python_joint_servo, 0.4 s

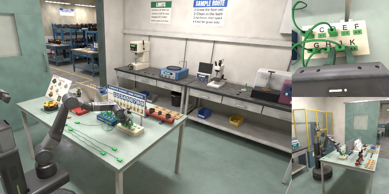R joints 19 38 62 15 48 -27, 704 -240 90, 57 1 -82, 3 -100 0, 24. Torso joints 250. Base. Camera -378 -1280 948, 73 58 -36, 63 -77 4
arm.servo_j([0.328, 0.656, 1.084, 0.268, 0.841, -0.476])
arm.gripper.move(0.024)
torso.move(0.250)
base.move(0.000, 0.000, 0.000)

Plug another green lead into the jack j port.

arm.servo_j([0.329, 0.674, 1.109, 0.280, 0.801, -0.493])
arm.gripper.move(0.000)
